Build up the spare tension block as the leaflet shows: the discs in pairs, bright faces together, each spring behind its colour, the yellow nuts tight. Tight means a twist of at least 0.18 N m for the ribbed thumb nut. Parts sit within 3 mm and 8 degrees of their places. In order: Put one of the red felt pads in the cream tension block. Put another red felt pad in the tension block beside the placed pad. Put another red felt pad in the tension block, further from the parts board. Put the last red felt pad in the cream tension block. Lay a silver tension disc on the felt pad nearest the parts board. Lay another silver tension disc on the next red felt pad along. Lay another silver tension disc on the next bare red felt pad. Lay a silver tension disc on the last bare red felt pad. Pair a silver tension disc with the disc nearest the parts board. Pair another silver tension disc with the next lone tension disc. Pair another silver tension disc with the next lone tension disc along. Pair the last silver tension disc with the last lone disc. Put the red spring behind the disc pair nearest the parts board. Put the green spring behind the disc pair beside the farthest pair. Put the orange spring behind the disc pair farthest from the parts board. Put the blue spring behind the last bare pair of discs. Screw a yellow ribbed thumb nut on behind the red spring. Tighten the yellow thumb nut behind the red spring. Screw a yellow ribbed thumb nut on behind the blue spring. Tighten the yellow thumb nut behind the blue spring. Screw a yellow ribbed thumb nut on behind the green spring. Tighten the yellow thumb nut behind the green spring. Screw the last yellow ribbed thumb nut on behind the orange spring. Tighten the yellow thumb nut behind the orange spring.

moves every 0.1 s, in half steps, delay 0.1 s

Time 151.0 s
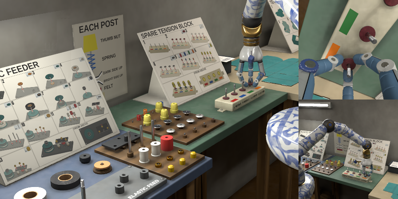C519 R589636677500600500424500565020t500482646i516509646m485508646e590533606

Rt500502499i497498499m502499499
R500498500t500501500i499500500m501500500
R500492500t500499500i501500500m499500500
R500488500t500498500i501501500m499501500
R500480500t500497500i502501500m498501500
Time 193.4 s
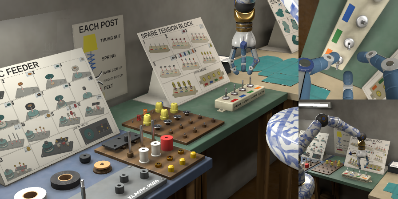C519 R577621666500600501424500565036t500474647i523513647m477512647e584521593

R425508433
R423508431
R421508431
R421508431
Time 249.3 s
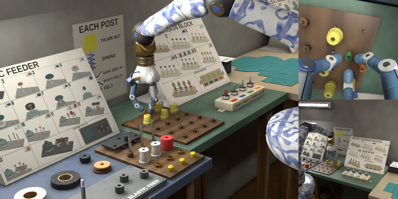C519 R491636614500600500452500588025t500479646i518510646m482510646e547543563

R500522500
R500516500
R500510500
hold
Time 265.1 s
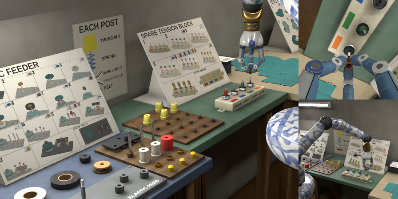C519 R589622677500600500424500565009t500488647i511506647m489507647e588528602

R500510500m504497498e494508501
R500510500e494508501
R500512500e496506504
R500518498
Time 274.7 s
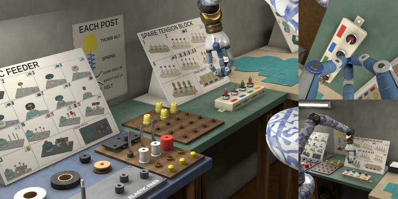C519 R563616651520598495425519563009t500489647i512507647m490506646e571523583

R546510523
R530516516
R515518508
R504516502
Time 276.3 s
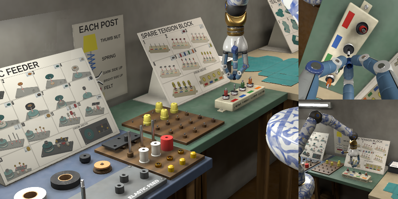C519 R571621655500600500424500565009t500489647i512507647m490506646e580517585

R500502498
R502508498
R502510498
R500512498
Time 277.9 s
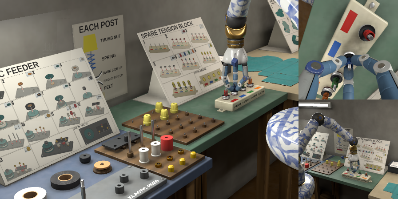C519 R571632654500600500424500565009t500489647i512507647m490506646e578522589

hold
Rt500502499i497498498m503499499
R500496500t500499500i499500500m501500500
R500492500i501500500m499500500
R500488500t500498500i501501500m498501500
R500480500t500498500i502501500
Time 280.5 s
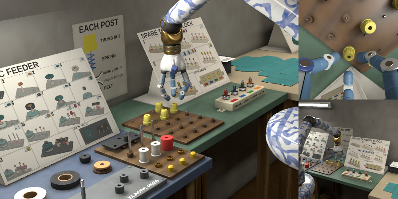C519 R514630627501600500412501547035t500475647i522512647m478513647e558529571

hold
hold
hold
R500502502
R500504502
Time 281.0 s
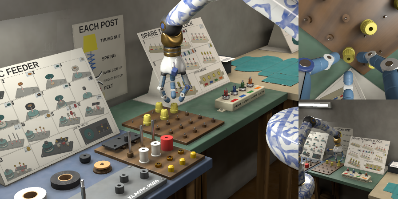C519 R514631628500600500412500547035t500475647i522512647m478513647e558530572

R500508502
R502510504
R500516504
R500520502
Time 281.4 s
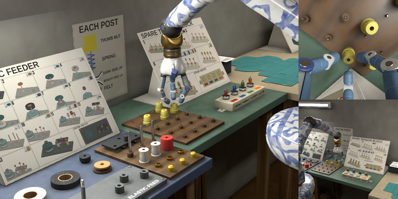C519 R514633628500600500412500547035t500475647i522512647m478513647e557531573

R500520502
R500520500
R500514500
R500508500
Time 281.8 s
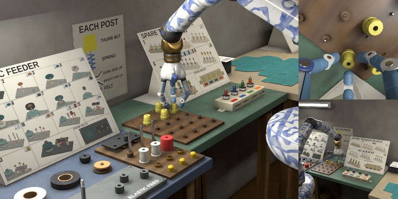C519 R514638628500600500412500547035t500475647i522512647m478513647e556533573

hold
hold
hold
Rt500506500i494497500m505497500
hold
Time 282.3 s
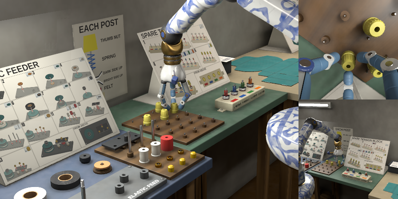C519 R514638629500600500412500547033t500476647i521512647m478512647e556533574

Rt500506500
Rt500506499i494497499m505497499
Rt500506499i494496499m505497499
Rt500501499i499499499m505497500
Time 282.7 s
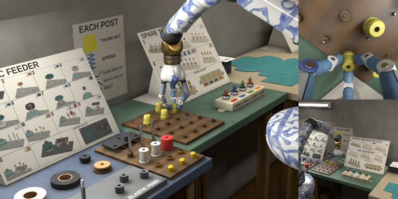C519 R514638628500600500412500547021t500482647i516510648m484509647e556533574

Rt500503499i496497498m502499499
Rt500507497i491494495m507496496
Rt500510496i488492494m509495495
hold
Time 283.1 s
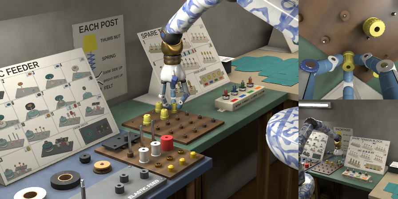C519 R514638629500600500412500547019t500482647i515510647m485509646e556533574

R500496500
R500490500
R500480500e501492490
R500468500
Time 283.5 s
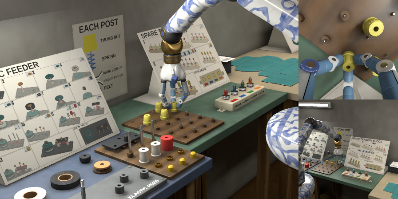C519 R514636628500600500412500547019t500483647i515509647m485508646e556532573

R502454500500496500500
R506444501500490500500
R516436504500468500500
R533438510498436500500
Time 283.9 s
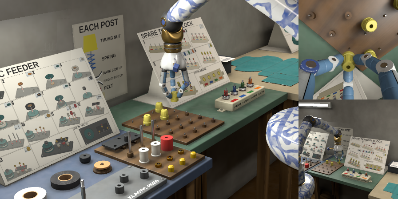C519 R515624629500600500407500536019t500483647i515509647m485508646e560526571

R550448518498412500500
R564460521498400500500t500510495i487492493m510494494
R570470522498396500500t500511495i486491492m512493494
R572478524498394500500t500512495i485490492e553470516
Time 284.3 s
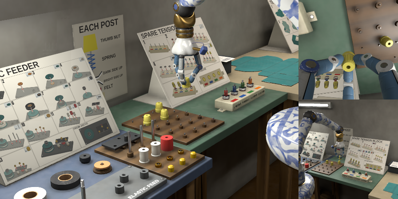C519 R528615633500600500406500465019t500483646i515510647m485508646e573516575

R574482524500394500500t500511495m512493494
R574482522500394500500
R576482525500394498500i486490492
R576482525498394498500
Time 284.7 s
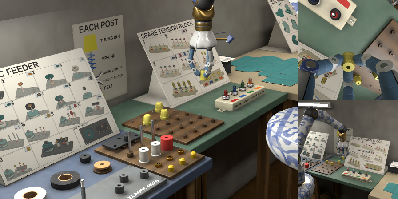C519 R543612638499600500451500413018t500483647i515510647m485508646e582512578

R570486522498404500500
R566490522498422500500
R553504516500448500500
R533520510500474500500
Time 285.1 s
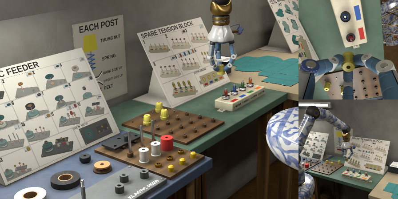C519 R559610643500600500517500401018t500483647i515510647m485508646e595508581

R516526504
R506520501t500510496i488491494m510495495
R502512500t500508496i490492494m508496496
R500504500
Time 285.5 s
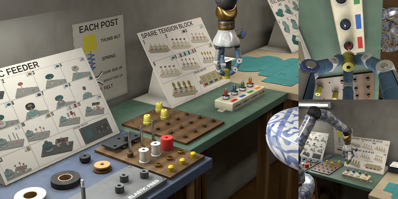C519 R561614644500600500520500402019t500483647i515509647m485508646e595509583

hold
hold
R500502498500498500500
R500506496
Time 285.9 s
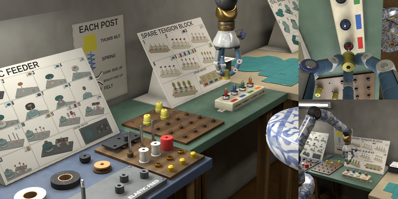C519 R561615644500600500521500402019t500483646i515509647m485508646e595509583

R500516498
R500524498
R500528500
R500526500
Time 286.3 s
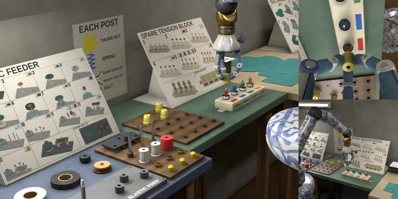C519 R561619643500600500521500402019t500483646i515509647m485508646e594510585

R500520500
R500514498
R500510500
R500508500
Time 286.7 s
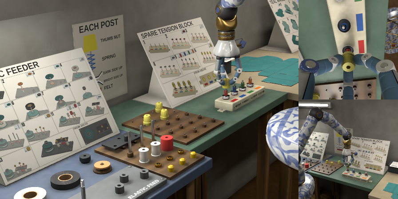C519 R561623643500600500521500402019t500483646i515509647m485508646e593512586

R500508500
R500506500
Re506500505
R500502500
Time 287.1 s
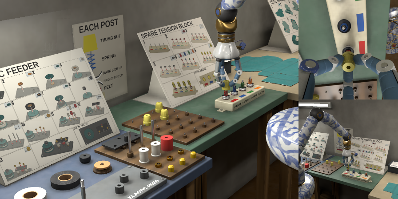C519 R561624643500600500521500402019t500483646i515509647m485508646e593512587

Ri490492495
Rm509495496
R500502500500508500500t500511495i486489492m512493494
R500500500500546500500t500516492i480486487m518490489
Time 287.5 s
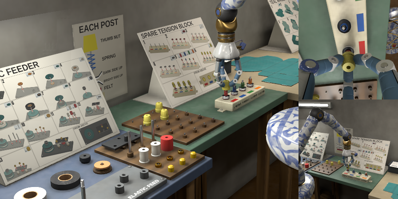C519 R561624643500600500519500402019t500483646i515509647m486508646e593512587

R500500500500586500500
R500500500500606498500t500517492i479487487m517489489
R500500500500610498500
R500500498500610500500
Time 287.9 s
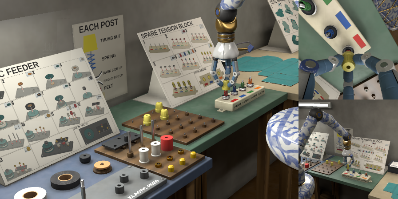C519 R561624644500600500448500414018t500483646i516508647m486508645e589512585

R500500498502608500500
R500500498500608498500
R500500498500608498500e468508484
R500500498500608500500
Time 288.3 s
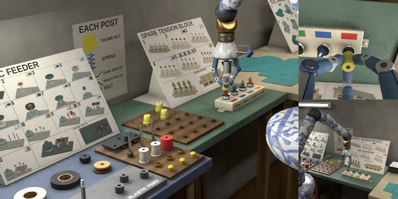C519 R561624644500600500402500480018t500483646i515508647m486507645e583513582

R500500498500608500500
R500500498500610500500
R498500498500608500500
R498500498500608500500e468512480
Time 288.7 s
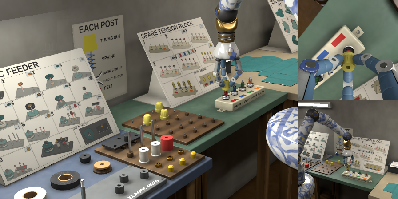C519 R561624644500600500419500558018t500483646i515509647m485507645e578515579

R498500498502608498500
R498500498502608498500
R498500498500608500500
R496500498500608500500
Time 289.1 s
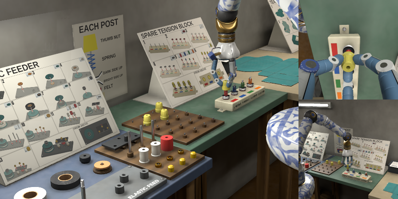C519 R561624643500600500487500599018t500483646i515509647m485508645e571518575

R496500500502608500500
R496498500502610500500e466522482
R496498500500608500500m519491490
R496500500500608500500
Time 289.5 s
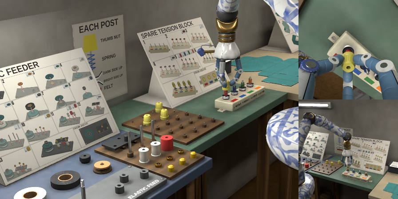C519 R561624643500600500564500577018t500484646i514509647m485508646e564523572

R498500502502610500500
R498498502502610498500e468530484
R498498502500610498500
R498500502500608500500
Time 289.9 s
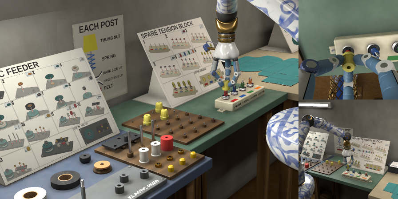C519 R561624643500600500600500505018t500484646i515510647m486509646e558529569

R498500502502608500500
R500498502502610500500e471532489
R500498502500610500500
R500500502500610500500
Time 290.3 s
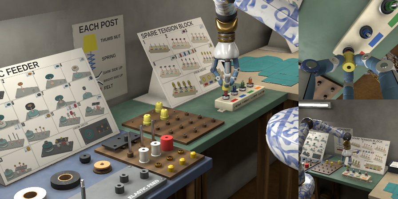C519 R561625643500600500572500430018t500484646i515510647m486509646e552535567

R500498502500600500500
R500498500500564498500t501515492m518489489
hold
R500498500500502500500
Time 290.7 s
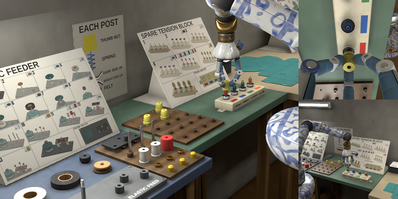C519 R561625643500600500531500405018t500484646i516509647m486509646e550538566

hold
R500498500500500500500t501512494i484489491m513492492
R502500500500502500500t500504499i494496498m505497498
R502500500500504500500t500499500i501500500m499500500
R502500500500500500500t500499500i501501500m499501500
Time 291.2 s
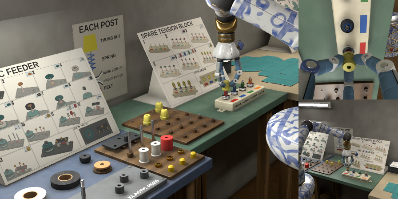C519 R561625643500600500529500404020t500483647i516510648m485509646e550538566

R502500500500486500500t500498499i501501499m499501499e500502500
R500500500500448500500t500498499i502501499m498501499
R500500500500410500500t500495500i505502500m496502500
R500500500500392500500t500495500i504502500m495503500e519470506
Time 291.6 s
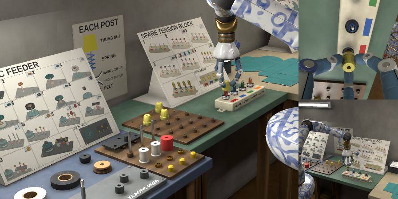C519 R561625643500600500562500422026t500480646i519511647m483511646e552536567

R500500500500390500500m496502501
R500500498500388500500
R500498498498390500500e525472509
R500498500498390500500
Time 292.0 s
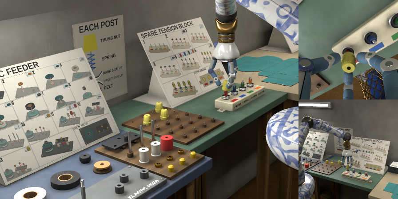C519 R561625643500600500600500494033t500476646i521513647m479513647e557529569

R500500500500390502500
R500500500500390502500e527474511
R500500500500388500500
R500500500500392500500
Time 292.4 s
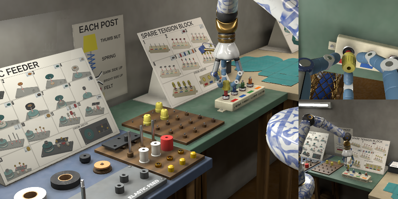C519 R561625643500600500571500571033t500476646i521513647m479513647e563524571

R502498500498392500500
R500498498498390500500e529480513
R500500500500388500500
R500500500498392502500
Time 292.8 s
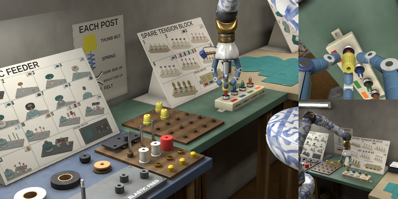C519 R561625643500600500496500600033t500476646i521513647m479513647e570519574

R500498500498390502500
R500500500500390500500e527486513
R500500500500392500500
R500500500498388500500
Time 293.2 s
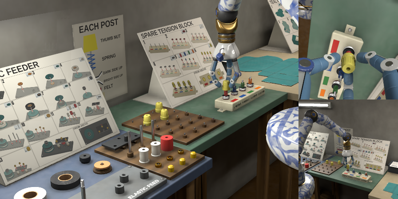C519 R561625643500600500430500572033t500476646i521513647m479513647e575516577

R502498500498390500500
R500500500500390500500
R500500500500390502500e525492513
R500500500498390502500
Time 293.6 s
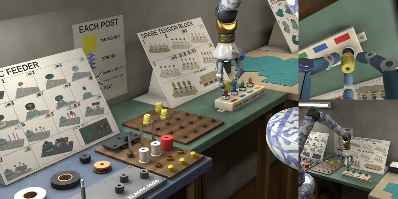C519 R561625643500600500401500486033t500476646i521513647m479513647e582513581

R500500500498388500500
R500498500500390500500
R500498500500398502500
R500500500500436500500
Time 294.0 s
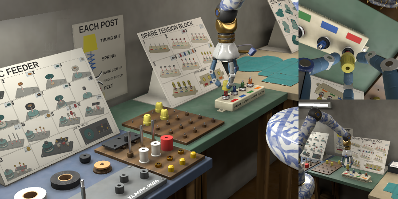C519 R561625643500600500442500418033t500476646i521513647m479513647e588512585

R500500500500478500500
hold
hold
Rt500502501i497498500m502498500
Rt500504501i495497500m504497500
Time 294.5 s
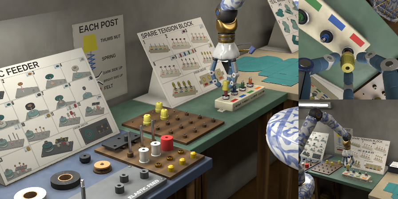C519 R561625643500600500451500413033t500476646i521513647m479513647e589512585

Rt500504500
Rt500506500i495497500m504498500
Rt500506500i495497500m505498500
Rt500501500i495497500m504498500
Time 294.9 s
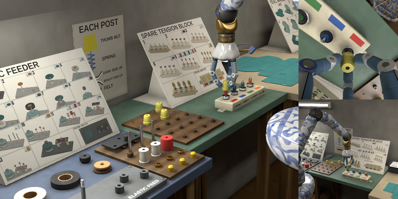C519 R561625643500600500450500413023t500480647i516510647m483510647e589512585

R500500500t500503499i498499499m501499499
Rt500509496i491494495m508495496
Rt500515493i484490490m515491491
Rt500516492i482489489m518490490
R500500500500506500500t500513494i485491491m514492492
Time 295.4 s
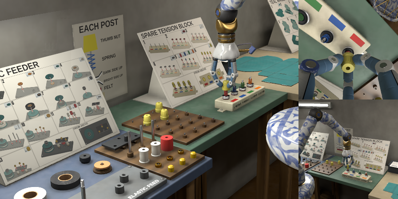C519 R561625643500600500450500413018t500482647i514509647m485509646e589512585

R500500498500546500500
R500498498500588500500e474504485
R500498498500606500500t500513494i484490491m515491492
R500500498500610498500t500515493i482489489m517490490
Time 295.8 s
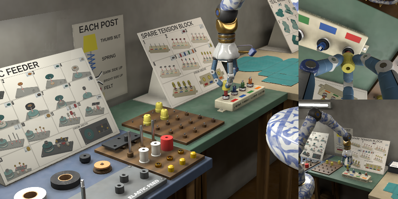C519 R561625643500600500413500451018t500482647i514508647m485509646e585513583

R500500498500612498500t500517492i481488488m519489489
R500498498502610500500i480488487m520489488
R502498498502610500500
R500498498500610500500
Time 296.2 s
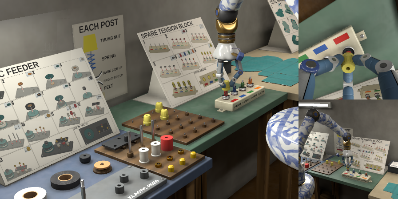C519 R561625643500600500406500533018t500483647i514509647m485509646e579514580

R500498498500610500500e466514482
R500498498500610500500
R500498498500610498500
R500498498500612498500
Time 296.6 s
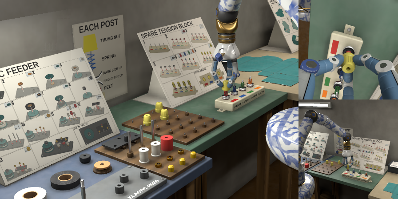C519 R561625643500600500461500592018t500483647i514509647m485509646e572517576

R498498498500610500500
R500498498500612500500
R500498498502612500500e466522482
R498498498502610498500
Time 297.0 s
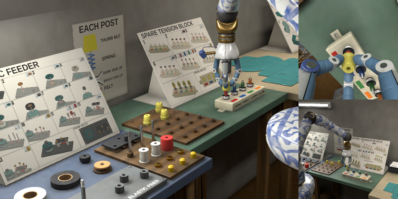C519 R561625643500600500542500591018t500484646i514509647m485509646e566521573

R498498500500612498500
R500498500500610500500
R500498500502610500500
R500498500502610500500e470530484
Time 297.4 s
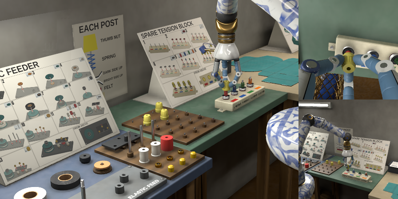C519 R561625643500600500595500530018t500484646i514509647m485509646e559527570

R500498500500610500500
R500498500500610500500
R500498500500610500500
R500498500500610500500e473534491
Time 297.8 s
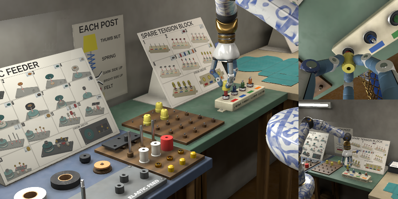C519 R561625643500600500586500449018t500484647i515509647m485509646e554533568

R500498500500610498500
R500498500500604498500
R500498500500564500500
R500498500500522500500
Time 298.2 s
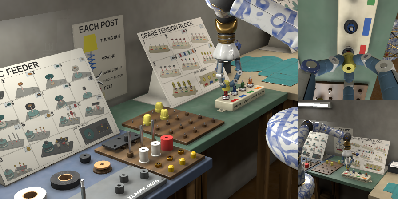C519 R561625643500600500534500406018t500484647i515509647m486509646e550539566

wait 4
R500496500
R500494500
hold
hold
R498494500500504500500t500508496i489493494m510494495
Rt500501500i499500500m501500500
